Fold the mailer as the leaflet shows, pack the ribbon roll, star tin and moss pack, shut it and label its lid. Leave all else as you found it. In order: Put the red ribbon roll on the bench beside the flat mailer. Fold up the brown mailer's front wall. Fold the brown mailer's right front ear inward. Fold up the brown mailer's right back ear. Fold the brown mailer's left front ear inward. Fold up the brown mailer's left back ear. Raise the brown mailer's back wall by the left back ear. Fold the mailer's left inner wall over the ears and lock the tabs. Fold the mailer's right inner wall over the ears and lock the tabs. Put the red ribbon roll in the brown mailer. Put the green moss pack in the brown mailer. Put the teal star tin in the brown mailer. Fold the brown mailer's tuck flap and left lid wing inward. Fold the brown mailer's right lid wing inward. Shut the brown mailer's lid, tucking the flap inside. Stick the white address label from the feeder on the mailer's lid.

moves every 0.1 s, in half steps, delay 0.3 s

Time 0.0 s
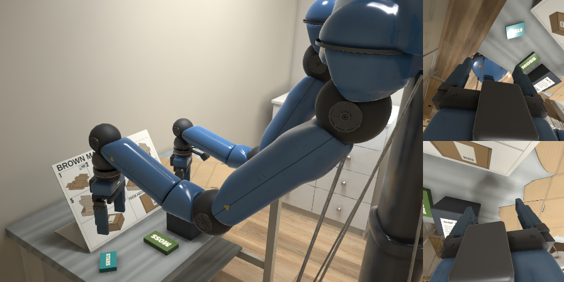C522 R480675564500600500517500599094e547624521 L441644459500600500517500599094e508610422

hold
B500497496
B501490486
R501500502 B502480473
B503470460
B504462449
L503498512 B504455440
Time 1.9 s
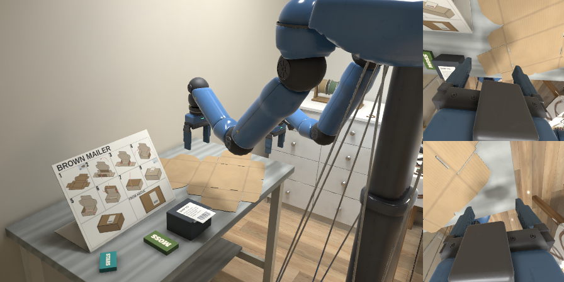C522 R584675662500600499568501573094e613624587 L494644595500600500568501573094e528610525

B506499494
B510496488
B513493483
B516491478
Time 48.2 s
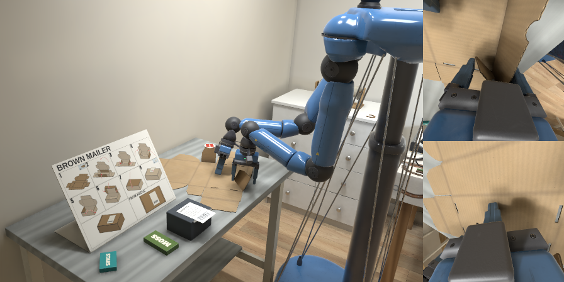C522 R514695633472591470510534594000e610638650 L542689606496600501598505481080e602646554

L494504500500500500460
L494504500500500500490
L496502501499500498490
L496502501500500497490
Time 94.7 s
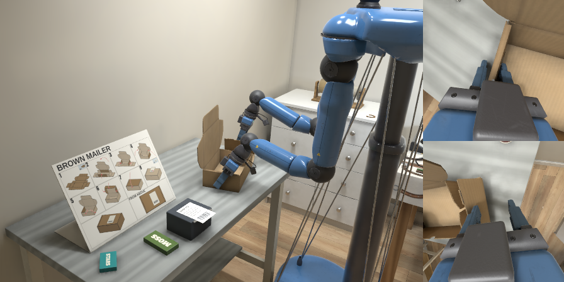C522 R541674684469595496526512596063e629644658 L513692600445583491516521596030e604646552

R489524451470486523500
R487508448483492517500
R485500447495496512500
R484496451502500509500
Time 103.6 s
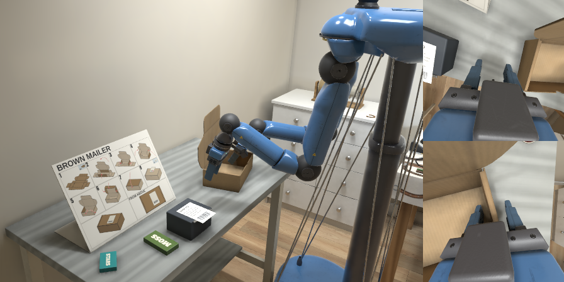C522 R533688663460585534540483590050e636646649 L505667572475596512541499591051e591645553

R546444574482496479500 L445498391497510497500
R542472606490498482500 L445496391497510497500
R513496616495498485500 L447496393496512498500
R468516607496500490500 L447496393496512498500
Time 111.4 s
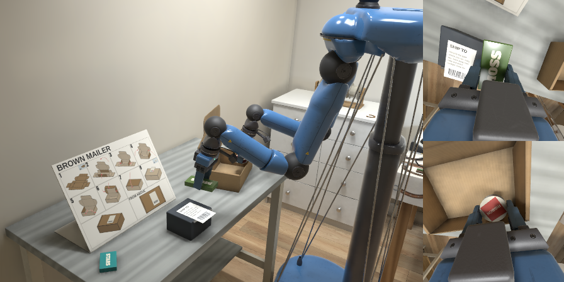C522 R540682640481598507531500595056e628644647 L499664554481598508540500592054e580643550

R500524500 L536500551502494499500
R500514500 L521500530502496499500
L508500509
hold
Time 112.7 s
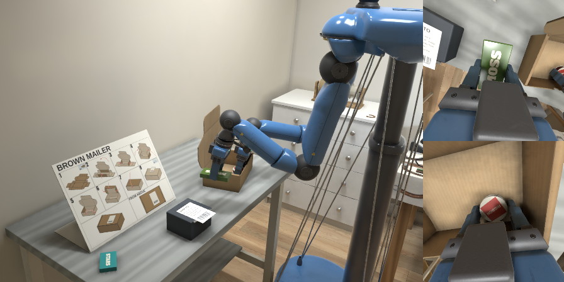C522 R539695640480598506531500595064e629644648 L510665571481598507531500595054e591645554

L501500504
R503482500 L509502526
R504460499 L519504552
R506438498 L525506568
R506422498 L526506573
R506412498 L525508571
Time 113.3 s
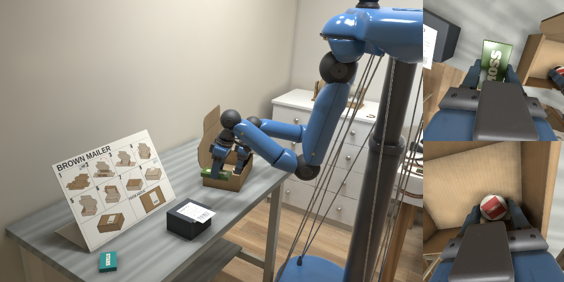C522 R539692640480598506531500595064e630644648 L512665575481598507531500595054e591645554

R506410500 L525508571
R506428532490510506500 L524508577
R508450570478524514500 L524508585
R509460593470530518500 L523512591
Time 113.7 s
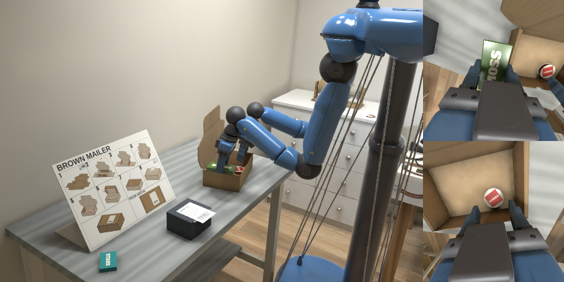C522 R541674640480598506531500595064e628644647 L517667590480598506531500595054e593645556

R510460597470530521500 L523518591
R510460597470532521500 L515540569
R509458593468532518500 L504564541
R506450580456530514500 L496580520
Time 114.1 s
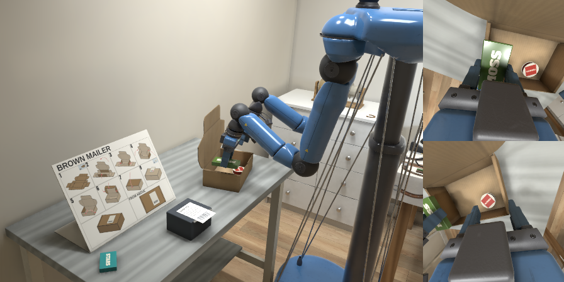C522 R542663655470595494546520587064e630644651 L522670609481598506531500595054e592645560

R503440564443530510500 L491584505
R502434548433526505500 L492566499
R500432537428522502500 L494544500
R501438528435518501500 L497528500
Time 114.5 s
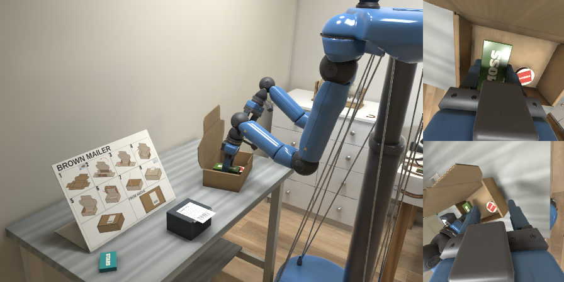C522 R544652674454585475560550563064e632645657 L523684618481598506531500595054e592645563

R500448521448514501500 L500520500
R499466511467508502500 L502510499
R500486503487502501500
L500500497
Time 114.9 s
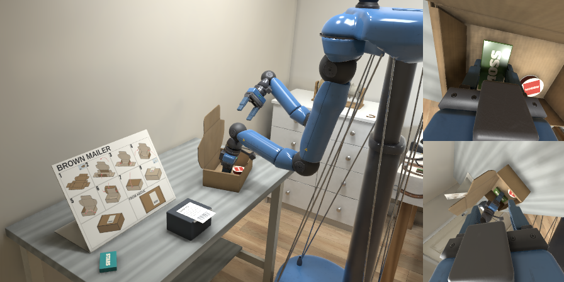C522 R545638682447564445566573520064e627642668 L522694618481598507531500595054e593645562

hold
hold
hold
L500500500500500500510
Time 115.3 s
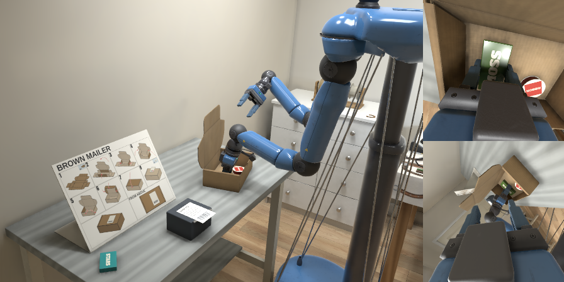C522 R544635683445558439566574511064e626641671 L522695618480598507531500595054e593645562

L500500500500500500509
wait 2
L500498500
hold
L502488499
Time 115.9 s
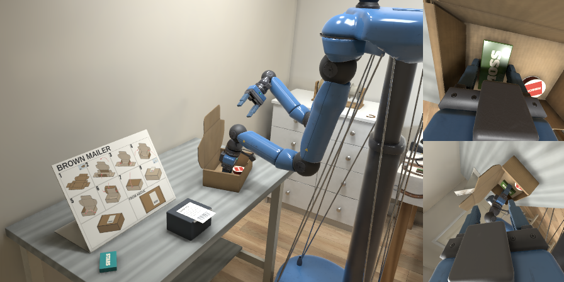C522 R544635683445558440566574512064e626641671 L522695618480598507531500595064e593645561

L503466497
L506436495
L512404492
L510394475500498500500
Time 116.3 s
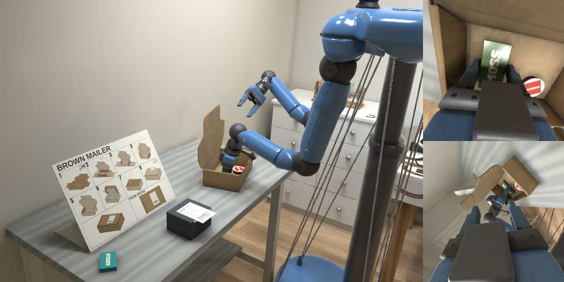C522 R544635683445558440566574512064e626641671 L522693618481598507531500595063e593645561

L499412440
L484438408
L473464383
L468480374500502500500
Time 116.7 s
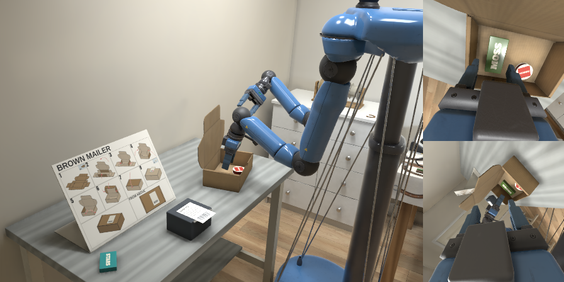C522 R544635683445558439566574512064e626641671 L524673614480598507531499595063e593645562

L465486371500504503500
L468490372498506504500
L468494372498510504500
L467496370498514504500
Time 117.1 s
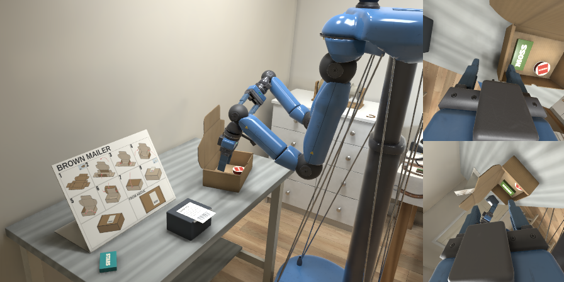C522 R544635683445558440566574512064e626641671 L518665588480598508532499595063e594645556

L467500370497520505500
L468502369495524504500
L468504369495526504500
L469506370494526502500
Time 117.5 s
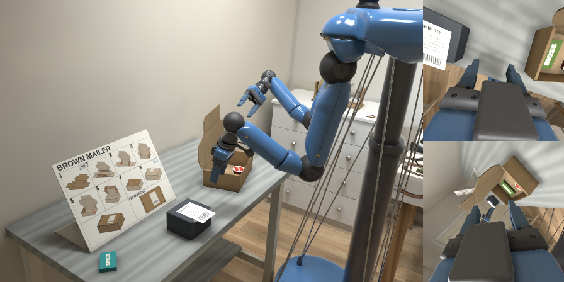C522 R545635683445558439566574511064e626641671 L511664560478597510540500591063e594645552

L469506370494526502500
L469504370496528501500
L471506369496530498500
L471506369496528495500
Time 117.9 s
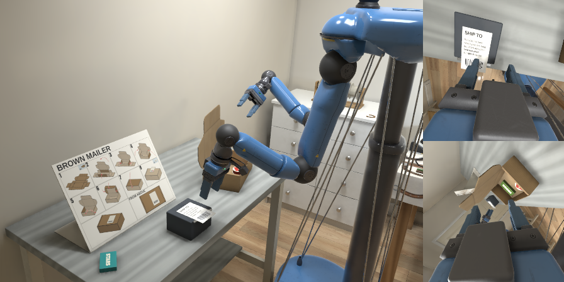C522 R544635683445558440566574512064e626641671 L504664532478597512558503582063e587644547

L471506369498528494500
L472504370500530494500
L472504370500530494500
L473504375499528496500
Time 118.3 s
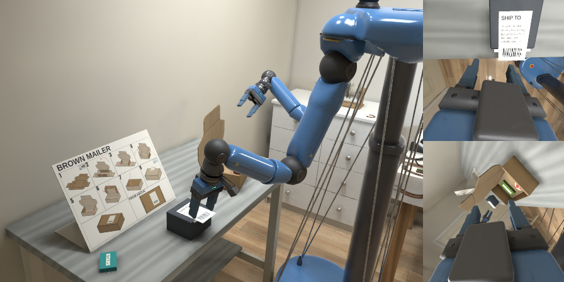C522 R544635683445558440566574512064e626641671 L498666504483597515574503567063e574639535

L478504395499524498500
L484502424500518500500
L493500461
L498498489
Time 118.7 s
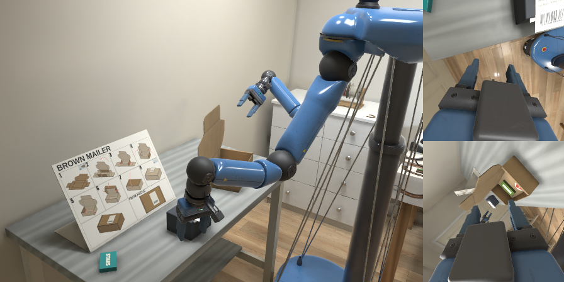C522 R544635683445558440566574512064e626641671 L492667477490598519587499549063e560627517

hold
L500498500498500501500
L500500500
hold
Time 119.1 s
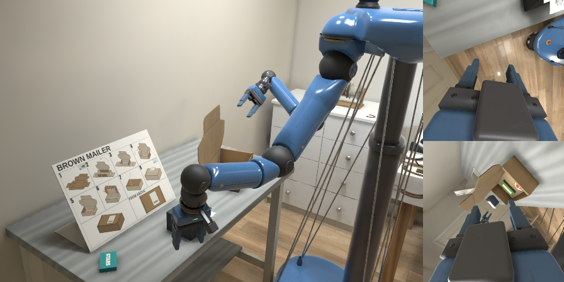C522 R544635683445558440566574512064e626641671 L491667470491598519590499544063e556620510

B501502498
L500500500 B504511493
B509524484
B515537474
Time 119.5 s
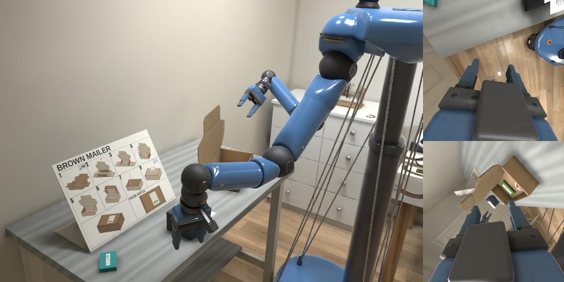C522 R544635683445558440566574512064e626641671 L490667470491598519590500544063e556620510

B520546467
B523552464
B523554463
B522551464
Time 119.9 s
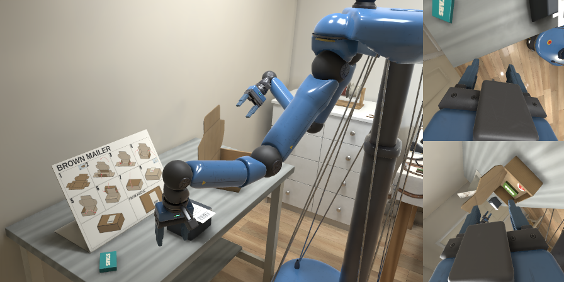C522 R542635681442557443566575507064e623641664 L475666471491598519592501539063e546620507

B519544468
B515534475
B509522483
B504509492
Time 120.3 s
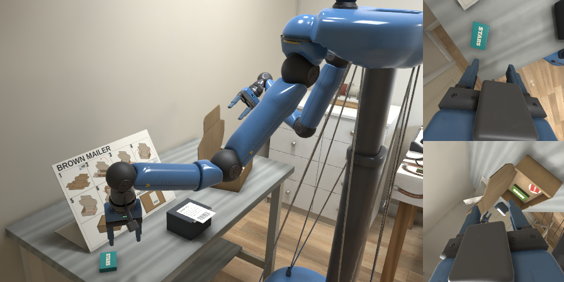C522 R532635674436558450567574500064e612641649 L442668473494598521596500528063e518620502

hold
hold
hold
hold
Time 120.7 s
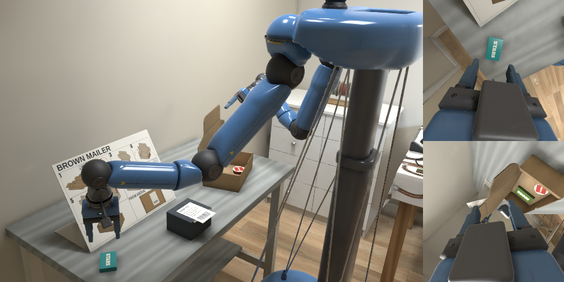C522 R529636672434558453567574497064e607641643 L430668475496598521597499524063e504620501

hold
hold
hold
hold
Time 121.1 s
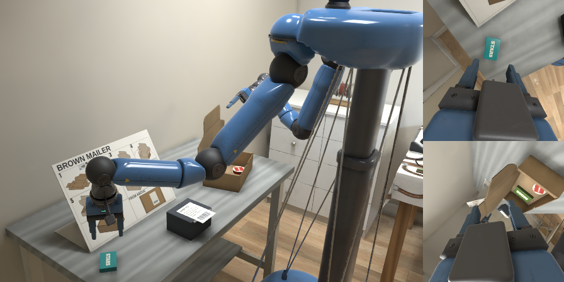C522 R530635673434558453567574497064e607641643 L432666476495598520597500524063e505620501

hold
L498520506500500500509
L494546511
L494564515
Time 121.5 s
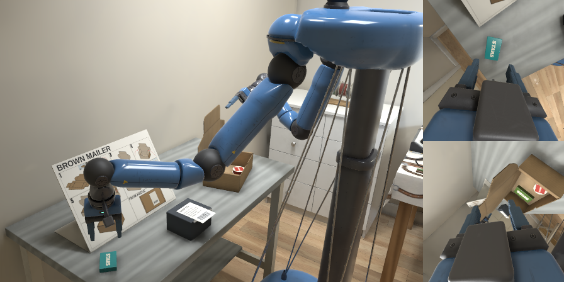C522 R530635673434558453567574497064e607641643 L432667476495598521597500524063e504620501

L492570517
L495568516
L496560515
L497552510
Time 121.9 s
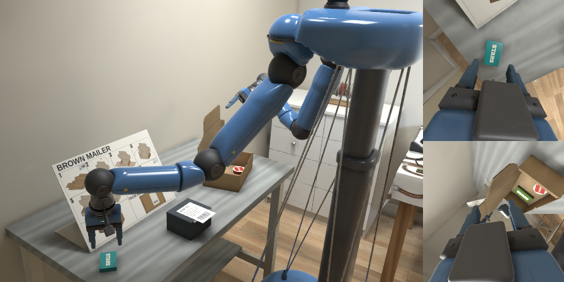C522 R530635673434558453567574497064e607641643 L430678478495598521597499524067e505621502

L498544509
L498534506
L499524504
L499510502
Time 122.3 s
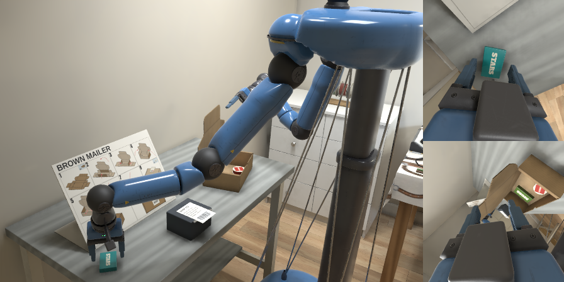C522 R530635673434558453567574497064e607641643 L430691481495598521597500524072e504620503

hold
L500498500
hold
L500500500499500502473
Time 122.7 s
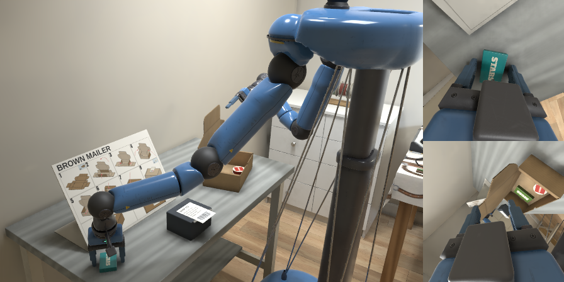C522 R530635673434558453567574497064e607641643 L429695482495598521597500524072e503620503

hold
hold
hold
hold
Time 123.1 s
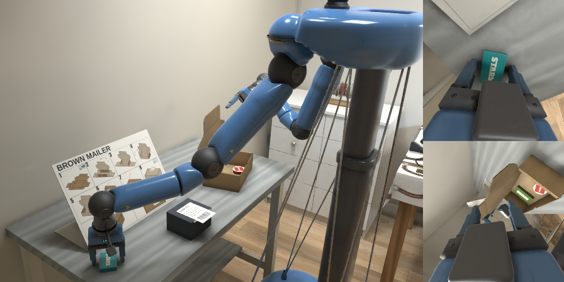C522 R530635673434558453567574497064e607641643 L429695482494598520597501524072e503620504

hold
hold
L500500500500500500493
L500500500500500500504
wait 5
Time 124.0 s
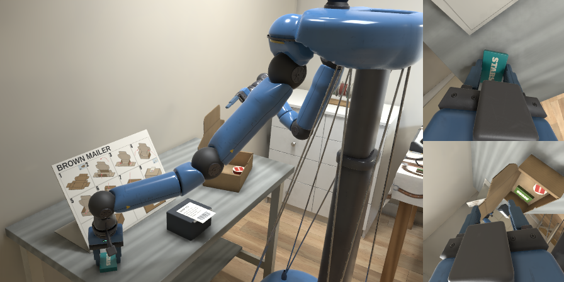C522 R530635673434558453567574497064e607641643 L429695482494598520597501524049e503620504

L500470500
L504440498501498498500
L519420492501488498500
L539412482500476500500
L563420472500462500500
L578434466501452498500
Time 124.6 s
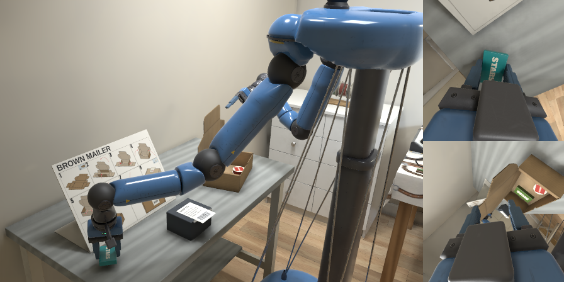C522 R529635673434558453567574497064e607641643 L430686482494598520597500526049e505622504

L574448468501454498500
L560460473501462498500
L534480485501478498500
L511494496
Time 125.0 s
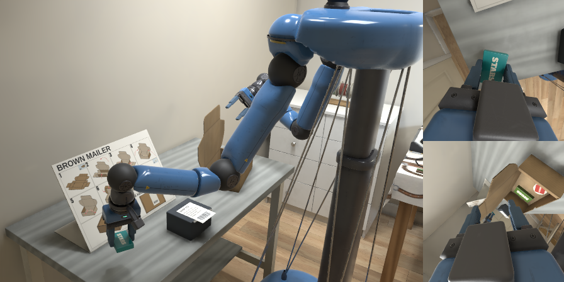C522 R530635673434558453567574497064e607641643 L444670475488598517585501553049e516630505

hold
hold
L500500500 B500500501
B497495507
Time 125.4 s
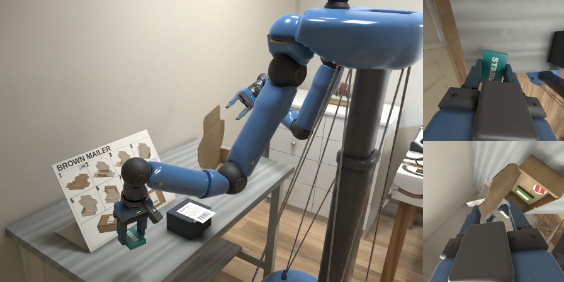C522 R530635673434558453567574497064e607641643 L450666473487598516577500564049e521633505

B492486518
B486476531
B482468541
B479462548
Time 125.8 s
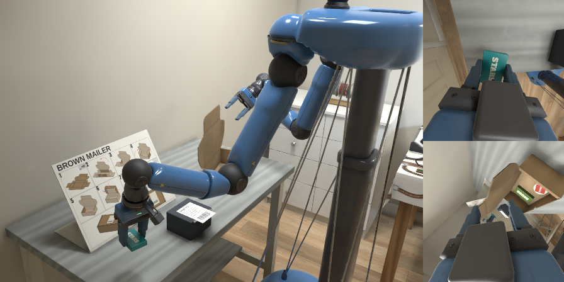C522 R529636672435558452567574498064e607641643 L452667471487598516576500565049e522633505

B478458553
B477457555
B478459553
B480463548
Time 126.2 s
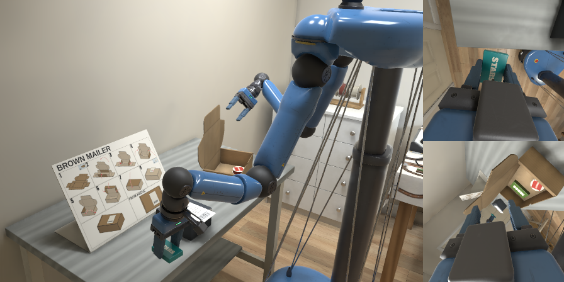C522 R531635668441558443567574507064e611641649 L481666459485598514566500575049e543633502

B484470541
B488478531
B492487519
hold
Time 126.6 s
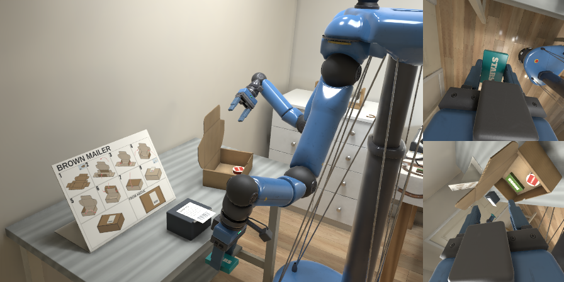C522 R533635665451558435565574517064e615641659 L517666450482598511554500584049e572633502

hold
hold
hold
hold
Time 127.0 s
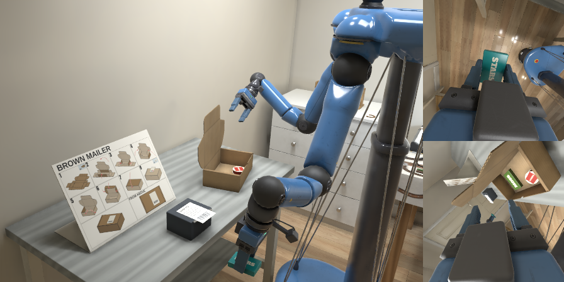C522 R534635664454558433564574520064e616641662 L528666448482598510550500587049e584633503

hold
hold
hold
hold
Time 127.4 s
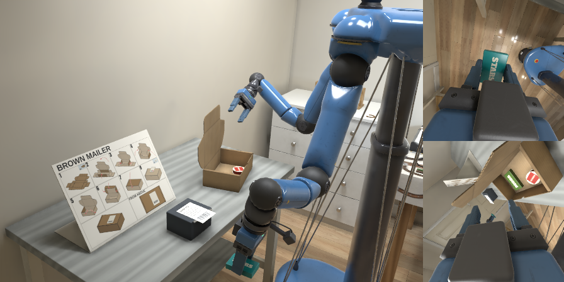C522 R533635663454558433564574520064e616641662 L527666448482598510550500587049e583633503

hold
L495498537498498501500
L493496576496496505500
L488496606494494506500
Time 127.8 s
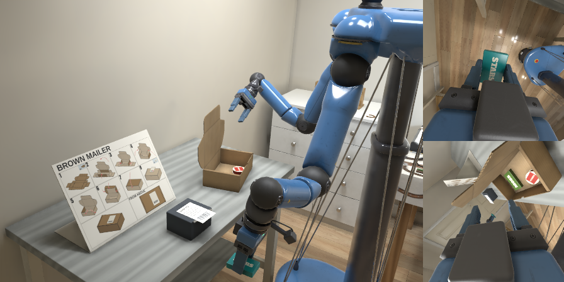C522 R533635663454558433564574520064e616641662 L527666448482598510550500587049e583633503

L486496624497492507500
L483496631499492506500
L483498631501494504500
L485498631502494503500
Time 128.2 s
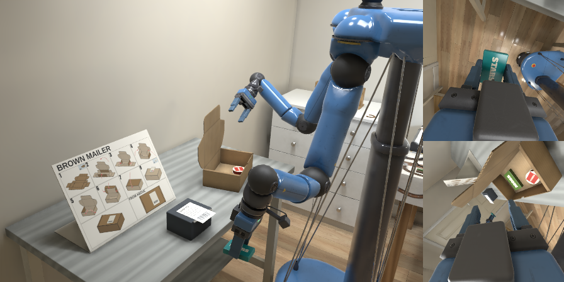C522 R533635663454558433564574520064e616641662 L525666466479597506546505588049e587639513

L485498631504494502500
L487498633504496499500
L486498633506496498500
L486498633505494497500
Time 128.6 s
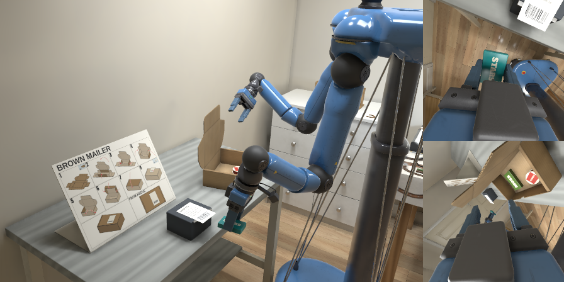C522 R533635663454558433564574520064e616641662 L522665495475597505541506591049e595644529

L484498632505494497500
L484498632504494495500
L485498631504496495500
L486496633504496495500
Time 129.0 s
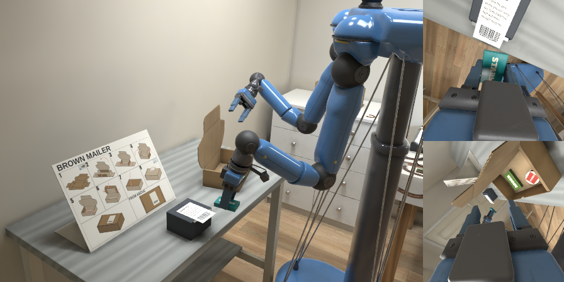C522 R533635663454558433564574520064e616641662 L519665524477597506538503593049e600645537

L486498633502494496500
L489500634
L495500632502496499500
L502502630
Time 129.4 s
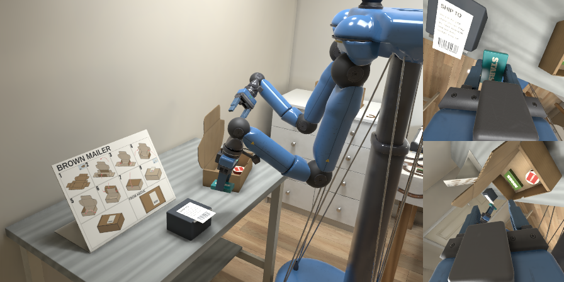C522 R533635663454558433564574520064e616641662 L516664553480598507534501594049e598645541

L507504627
L512506624
L514508624
L517508625
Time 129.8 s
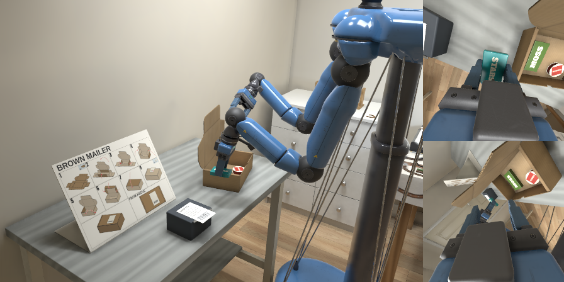C522 R533635663454558433564574520064e616641662 L516665582480598506531501595049e593644548

L517508625
L517508625
L515514622
L507536603
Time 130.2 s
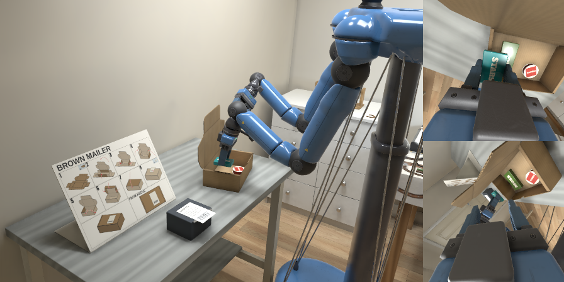C522 R533635663454558433564574520064e616641662 L519667609480598506531500595049e589642558

L500560577
L492578543
L485586517
L486574504
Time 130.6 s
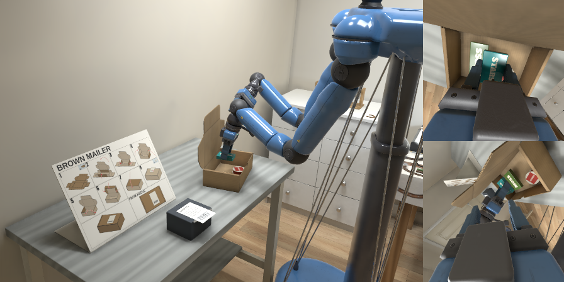C522 R533636663454558433564574520064e616641662 L522673632481598506531500595049e585637570

L491552501501498502500
L496534501
L498522501500500500500
L500510500
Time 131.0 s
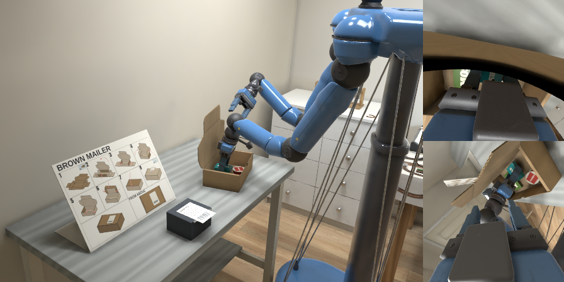C522 R533635663454558433564574520064e616641662 L520690636480598507531500595049e584636572

hold
L499500498
hold
R500500500500500500476 L500500500500500500510
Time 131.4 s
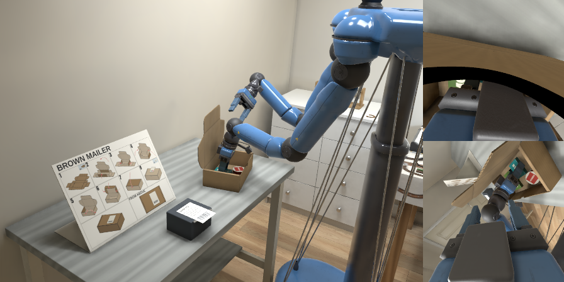C522 R533635663454558433564574520064e616641662 L520694636480598507531500595049e584636572

L500500500500500500508
hold
hold
hold
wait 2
